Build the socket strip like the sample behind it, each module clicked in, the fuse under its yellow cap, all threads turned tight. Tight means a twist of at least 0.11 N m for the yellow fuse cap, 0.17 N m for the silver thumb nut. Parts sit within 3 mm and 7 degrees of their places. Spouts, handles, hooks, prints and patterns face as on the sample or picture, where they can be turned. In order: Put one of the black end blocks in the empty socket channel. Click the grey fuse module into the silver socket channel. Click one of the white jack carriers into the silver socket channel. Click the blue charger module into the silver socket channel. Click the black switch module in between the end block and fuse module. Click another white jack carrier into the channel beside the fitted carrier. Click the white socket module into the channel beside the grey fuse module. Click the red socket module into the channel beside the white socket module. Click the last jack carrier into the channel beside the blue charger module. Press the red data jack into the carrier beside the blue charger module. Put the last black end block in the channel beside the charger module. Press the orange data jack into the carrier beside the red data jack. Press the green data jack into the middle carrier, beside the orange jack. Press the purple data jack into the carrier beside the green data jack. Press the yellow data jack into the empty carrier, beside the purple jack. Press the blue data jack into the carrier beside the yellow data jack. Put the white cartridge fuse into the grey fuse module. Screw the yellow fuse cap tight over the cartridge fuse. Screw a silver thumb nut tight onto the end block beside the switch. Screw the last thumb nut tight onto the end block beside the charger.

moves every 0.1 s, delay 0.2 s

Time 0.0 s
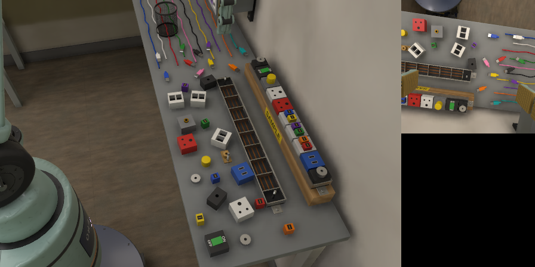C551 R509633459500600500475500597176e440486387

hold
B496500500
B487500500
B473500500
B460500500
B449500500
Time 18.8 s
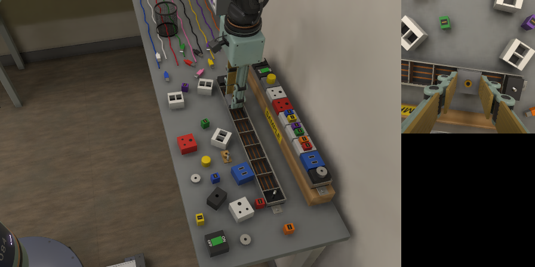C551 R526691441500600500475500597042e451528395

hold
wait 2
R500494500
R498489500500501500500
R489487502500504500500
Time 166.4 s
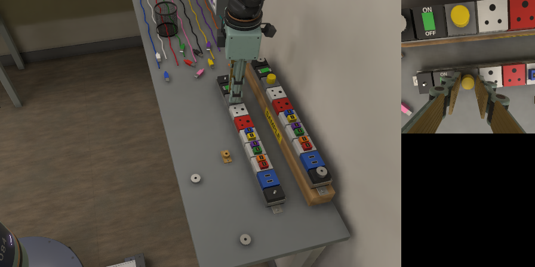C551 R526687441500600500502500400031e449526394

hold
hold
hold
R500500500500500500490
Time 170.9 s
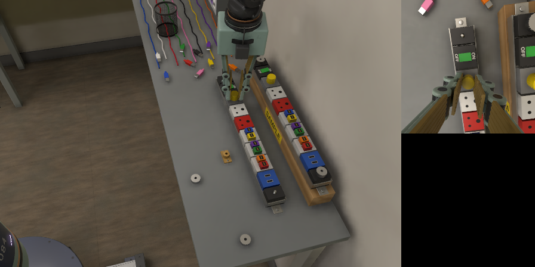C551 R526687441501600500600499492023e449526393

R500500500500539500500
R500500500500532500500
R500500500500522500510
R500499500500504500507
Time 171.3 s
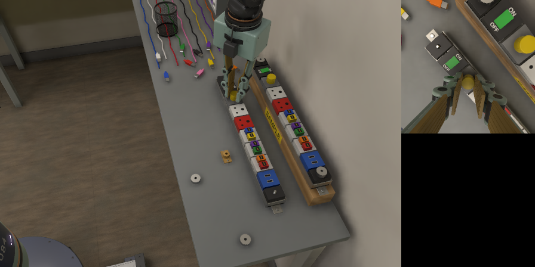C551 R526687441501600500579499439023e449526394

R500499500500488500500
R500499500500473500500
R500500500500463500500
R500500500500459500500
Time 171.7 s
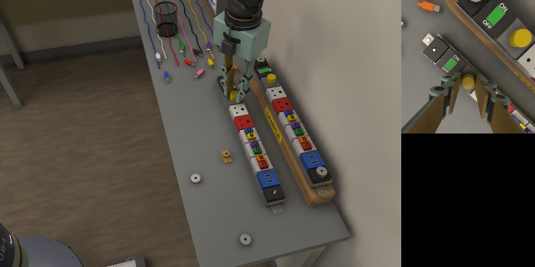C551 R526686441501600500580499439031e449526394

R500500500500459500500
R500500500500459500500
R500500500500459500500
R500500500500459500500
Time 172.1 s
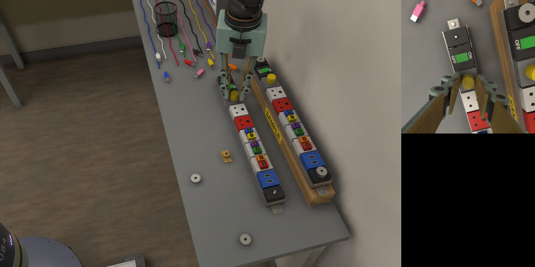C551 R526686441501600500600499493031e449526393

R500501500499459500500
R500500500499459500500
R500500500500459500500
R500500500500459500500
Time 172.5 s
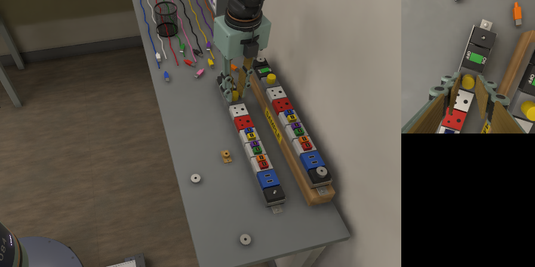C551 R526687441501600500587500550031e449526393

R500500500500459500500
R500500500500459500500
R500500499500459500500
R500500500500459500500
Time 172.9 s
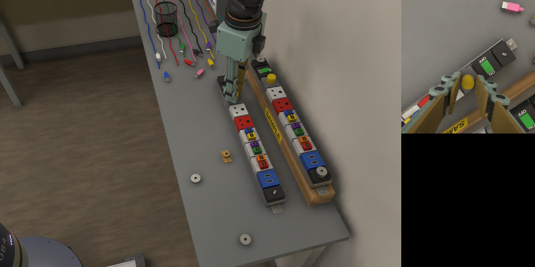C551 R526687441500600500543500590031e449526394

R500500500499459500500
R500500500499459500500
R500500500500459500500
R500500500500459500500
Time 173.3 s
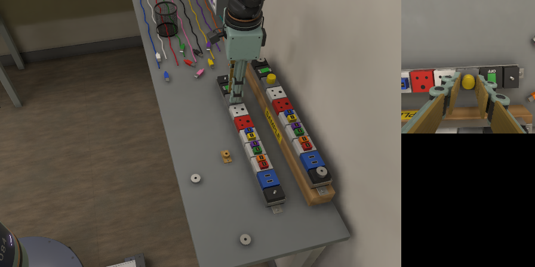C551 R526686441500600500486500599031e449526393

R500500500500460500500
R500500501500459500500
R500500500500459500500
R500500500500459500500
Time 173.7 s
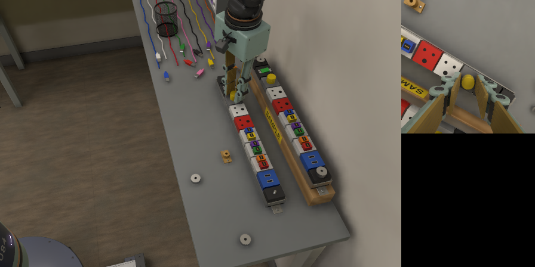C551 R526687441500600500433500574031e449526393

R500500500500459500500
R500500500500459500500
R500500500500459500500
R500500500500459499500
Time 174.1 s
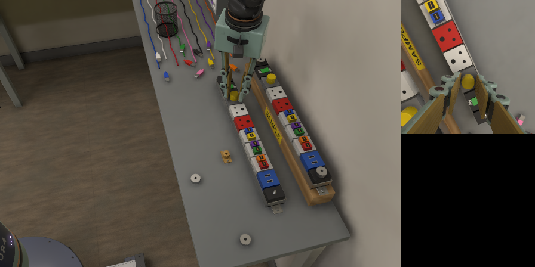C551 R526686441500600500403500524031e449526393

R500500500500459499500
R500500500499460500500
R500500500499459500500
R500500500500459500500
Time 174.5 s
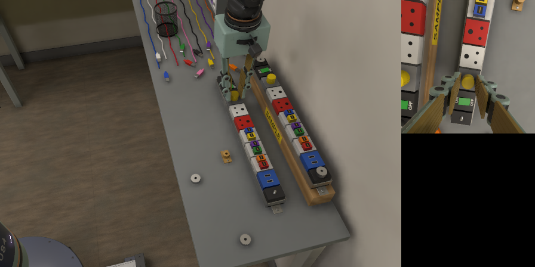C551 R526686441501600500406501466031e449525393

R500499499500459500500
R500500500500459500500
R500501500500461500500
R500500500500468500500
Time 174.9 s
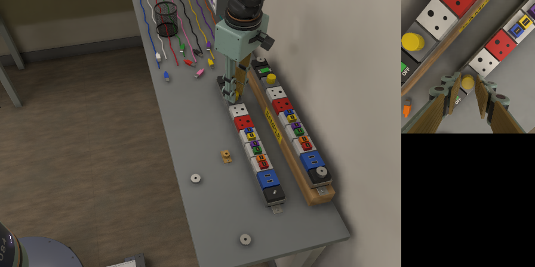C551 R526686441500600500441500419031e449525393

R500500500500477500500
R500500500500488500500
hold
hold
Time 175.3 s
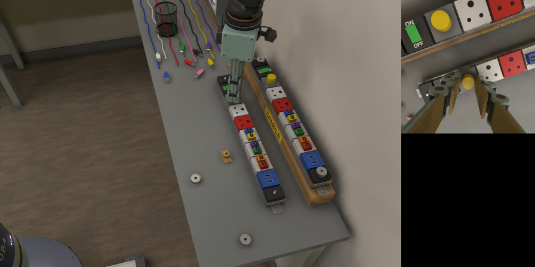C551 R526686441500600500479500402031e449526393

R500500500500500500486
hold
hold
hold
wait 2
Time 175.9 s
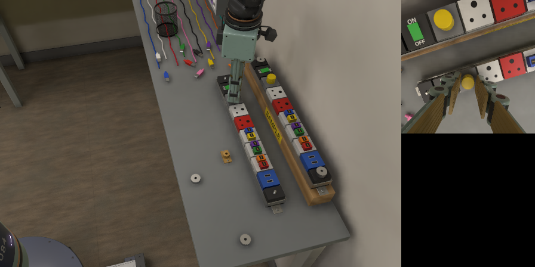C551 R526686441500600500481500402031e449526393

hold
hold
hold
hold
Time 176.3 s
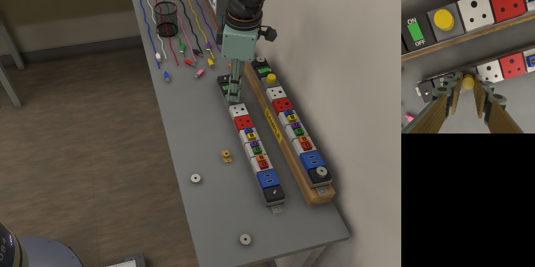C551 R526686441500600500481500402024e449526393

R500500500500500500490
hold
hold
R500500500500505500500
R500501500500513500500
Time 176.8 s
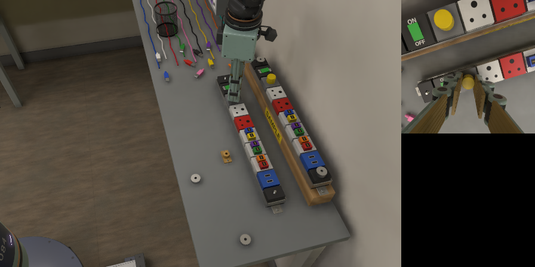C551 R526686441500600500481500402024e449526393

R500501500500523500500
R500501500500533500500
R500501500500539500500
R500501500500541500500
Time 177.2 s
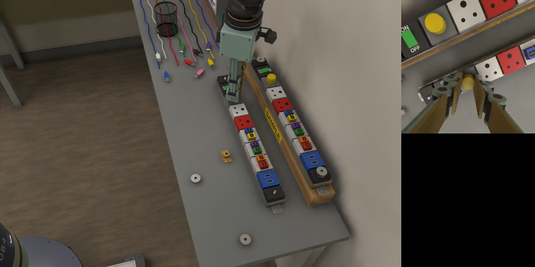C551 R526686441500600500464500407023e449526393

R500501500500541500500
R500501500500541500500
R500501500500541499500
R500501500500541499500
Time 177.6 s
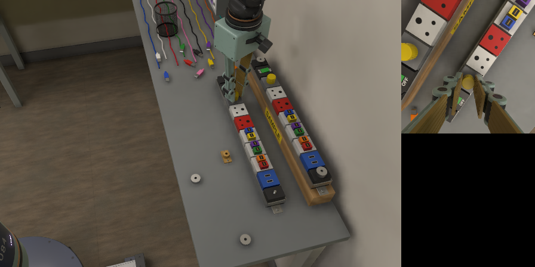C551 R526687441500600500424500436023e449526394

R500501500500541500500
R500501500501541500500
R500501500501541500500
R500501500500541500500
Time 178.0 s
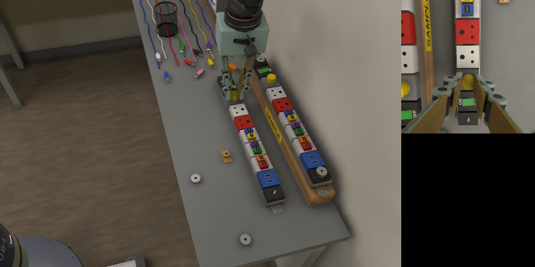C551 R526687441500600500400500497023e449526394

R500501500500541500500
R500501500500541500500
R500501500500541499500
R500501500500542500500
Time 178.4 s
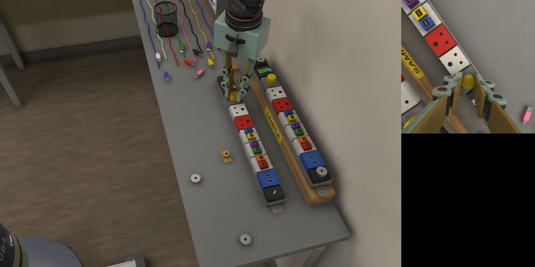C551 R526687441500600500415500553023e449526394

R500501500500541500500
R500501500500541500500
R500501500500541500500
R500501500500541500500
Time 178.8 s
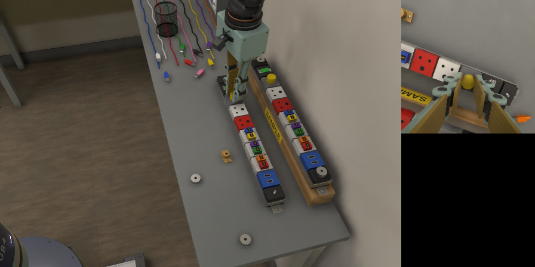C551 R526687441500600500453500588023e449526394

R500501500500541500500
R500501500500541500500
R500501500500541500500
R500501500500541500500
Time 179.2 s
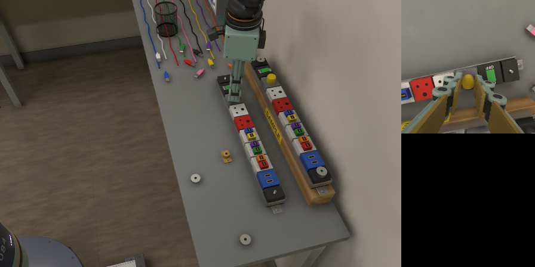C551 R526687441500600500517500598023e449526394

R500500500500541500500
R500500500500541500500
R500500500500541500500
R500500500500541500500
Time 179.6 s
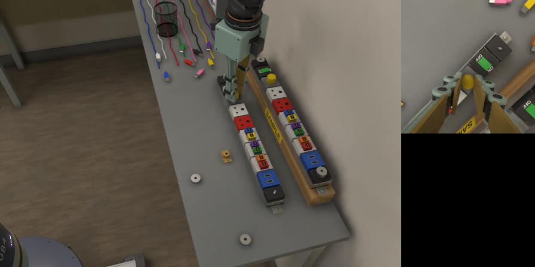C551 R526687441500600500569500572023e449526393

R500500500500541500500
R500500500500542500500
R500500500500541500500
R500500500500541500500
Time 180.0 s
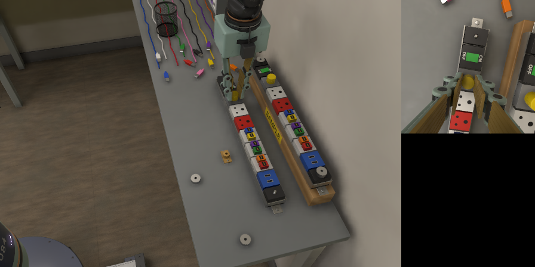C551 R526687441501600500596499528023e449526394

R500500500501541500500
R500500500501541500500
R500500500500536500500
R500500500500527501510
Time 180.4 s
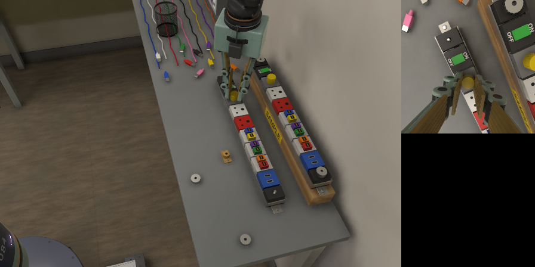C551 R526687441501600500593499462023e449526394

R500500500500511500507
R500499500500494500500
R499499500500479500500
R500500499500468500500
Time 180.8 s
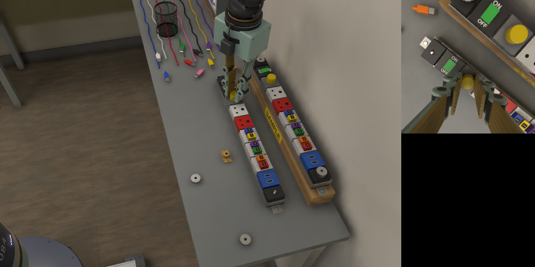C551 R526687441500600500572500430030e449526394

R500500500500463500500
R500500500500461500500
R500500500500461500500
R500500500500461500500
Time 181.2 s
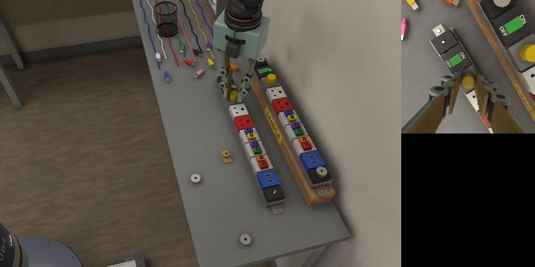C551 R526687441501600500593499464031e449525394

R500500500500461500500
R500500500500462500500
R500500500500462500500
R500500500499462500500
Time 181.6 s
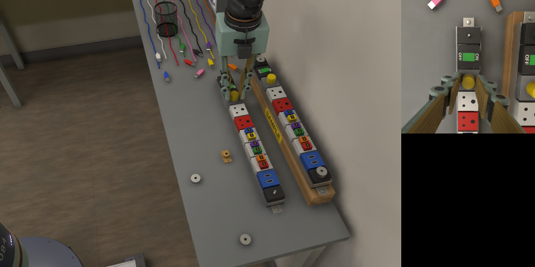C551 R526686441501600500598499519031e449525393

R500500500499461500500
R500500500500461500500
R500500500500462500500
R500500500500462500500
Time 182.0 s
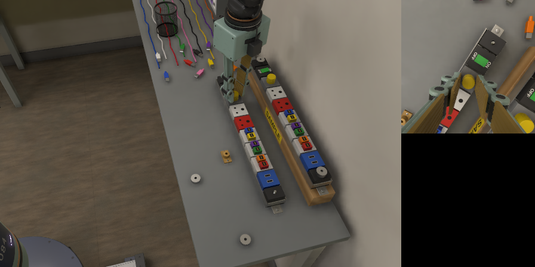C551 R526686441500600500573500568031e449526394

R500500500500461500500
R500500500500461500500
R500500500500461500500
R500500500499462500500
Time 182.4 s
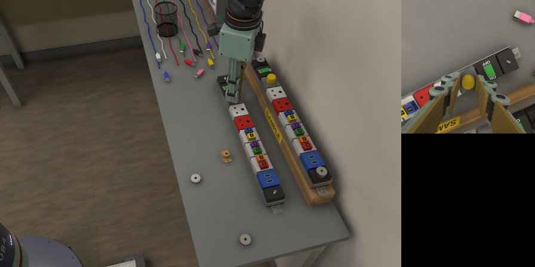C551 R526686441500600500526500597031e449525393

R500500500499462500500
R500500500500462500500
R500500500500461500500
R500500500500461500500
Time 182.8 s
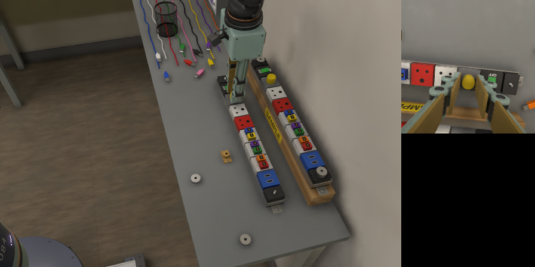C551 R526686441500600500471500596031e449526394

R500500501500461500500
R501500500500462500500
R500500500500462500500
R500500500500461500500
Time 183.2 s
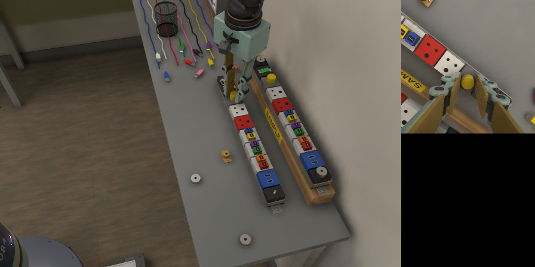C551 R526687441500600500424500566031e449526394

R500500500500461500500
R500500500500462500500
R500500500500467500500
R500500500500474499500
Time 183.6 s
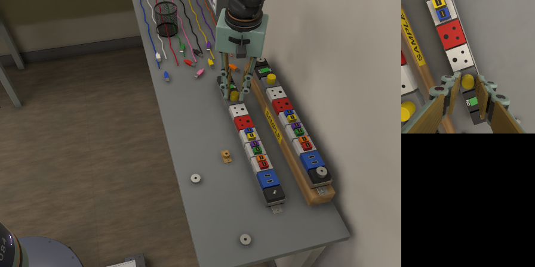C551 R526686441500600500401500515031e449526393

R500500499500484499500
R500500500500493500500
hold
R500500500500500500486
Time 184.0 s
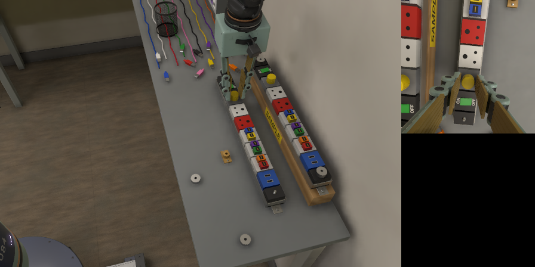C551 R526686441501600500403501477031e449525393

hold
hold
hold
hold
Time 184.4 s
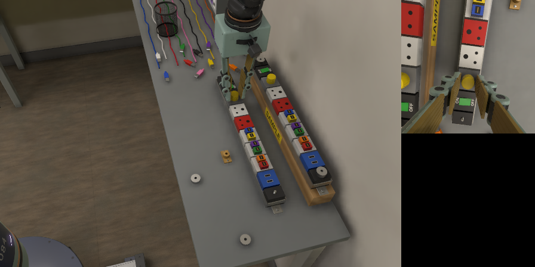C551 R526686441501600500403501475029e449525393

hold
hold
R500501500500500500490
hold
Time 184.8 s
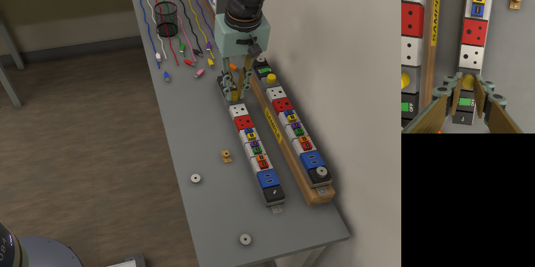C551 R526686441501600500403501476024e449525393

hold
hold
hold
hold
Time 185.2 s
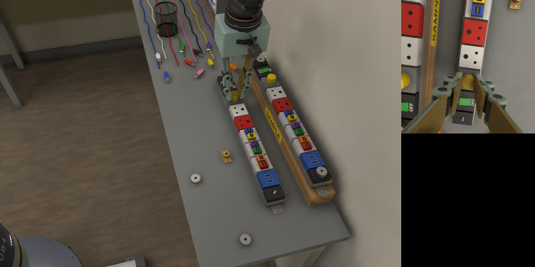C551 R526686441501600500403501476023e449525393

R500501500500508500500
R500501500500517500500
R500501500500528500500
R500501500500536500500
R500501500500539500500
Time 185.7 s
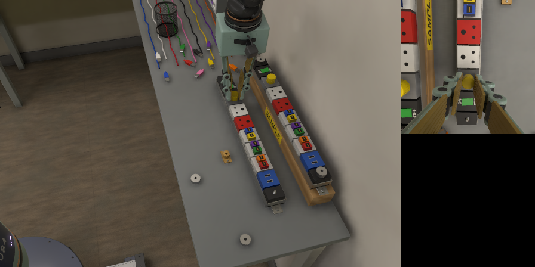C551 R526686441501600500400501491023e449525393

R500501500500540500500
R500501500500540500500
R500501500500540500500
R500501500500539501500
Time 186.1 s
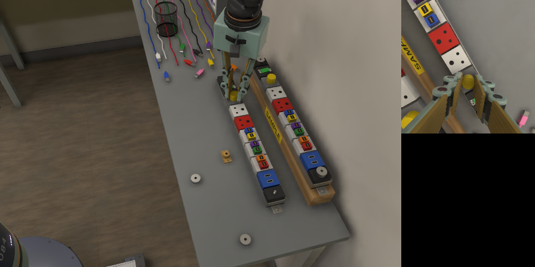C551 R526686441501600500411501546023e449525394

R500501500501540501500
R500501500501540500500
R500501500500540500500
R500501500500540500500
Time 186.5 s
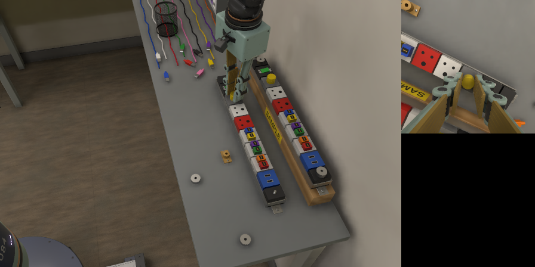C551 R526686441500600500451500587023e449526393

R500501500500540500500
R500501500501540500500
R500501500500539500500
R500501500501540500500
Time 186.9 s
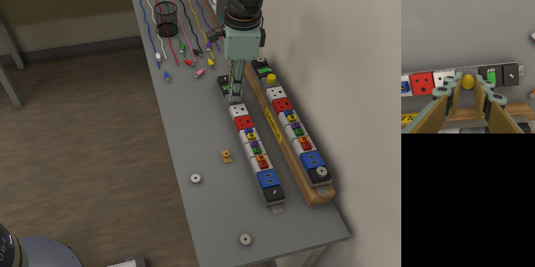C551 R526686441501600500499500600023e449525394

R500501500500540500500
R500501500501540500500
R500501500501540500500
R500501499501540500500
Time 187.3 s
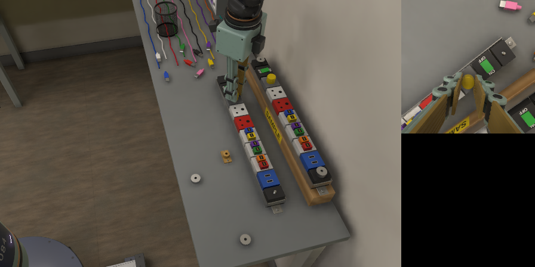C551 R526686441500600500559500581023e449526394

R500501499500541500500
R500501500500535500500
R500501500500526500500
R500501499500515500500
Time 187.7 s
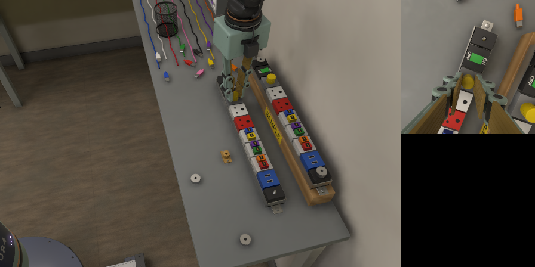C551 R526687441501600500592499540024e449526393

hold
hold
R500501500500502500510
R500501500500502500509
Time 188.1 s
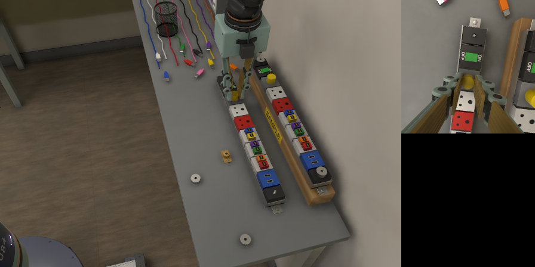C551 R526687441501600500597499524023e449526394

hold
hold
hold
R500499500500501500500
hold
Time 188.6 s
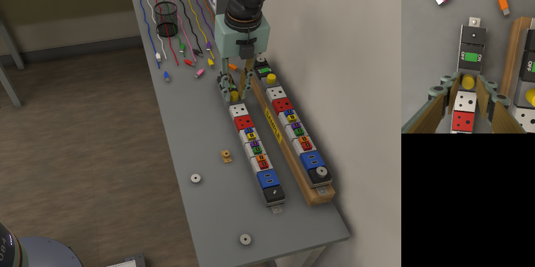C551 R526687441501600500597499523032e449526394

hold
hold
R500494500
R499488498500497500503
R496487490500489500500
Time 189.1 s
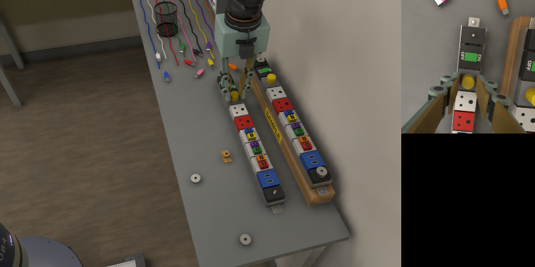C551 R526687441501600500597499522033e449526394

R492492481500479500500
R488497473500470500500
R486499468500464500500
R485500466499461501500
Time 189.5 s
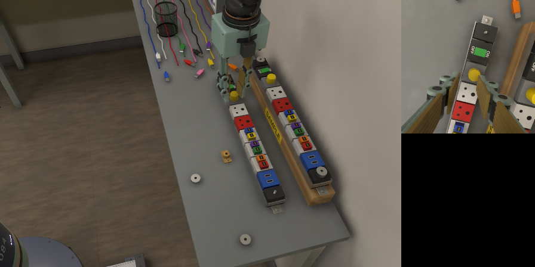C551 R524682436501600500591499542035e447522390

R486499465499460501500
R486501466499460501500
R486502466499461500500
R486505467498462500500
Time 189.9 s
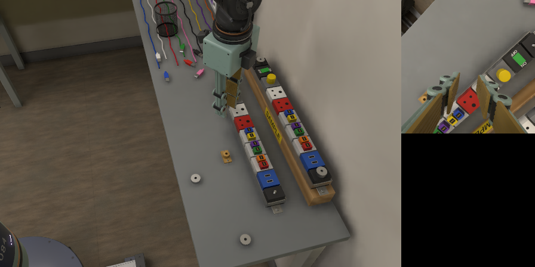C551 R518682422501600501555498584035e443516382

R486506467498462501500
R486507467498462501500
R486508466499462501500
R485507467499462500500
